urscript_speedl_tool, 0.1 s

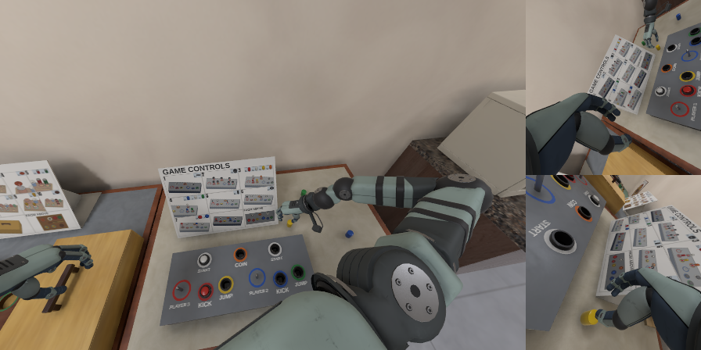R 97 644 322, -1 100 0, -96 0 28, 34, tips 12 16 104, 20 63 105, 5 63 105, -8 34 55. L -369 386 74, 0 100 0, -35 0 -94, 34, tips 13 -16 104, 20 -63 106, 6 -63 105, -8 -34 56. Base. Head -30 49. Camera 1518, 0 76 65, 100 0 0

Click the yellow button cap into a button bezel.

speedl(in_tool([-0.039, -0.037, 0.078, 0.06, 0.01, 0.18]), a=5) # right
rq_move(148) # right
set_thumb([0.000, 0.000, 0.000]) # right
set_index([0.000, 0.000, 0.000]) # right
set_middle([0.000, 0.000, 0.000]) # right
set_ring([0.000, 0.000, 0.000]) # right
speedl(in_tool([0.001, -0.003, 0.000, 0.00, 0.00, 0.00]), a=5) # left
rq_move(149) # left
set_thumb([0.000, 0.000, 0.000]) # left
set_index([0.000, 0.000, 0.000]) # left
set_middle([0.000, 0.000, 0.000]) # left
set_ring([0.000, 0.000, 0.000]) # left
set_base([0.000, 0.000, 0.00])
set_head([0.00, 0.00])
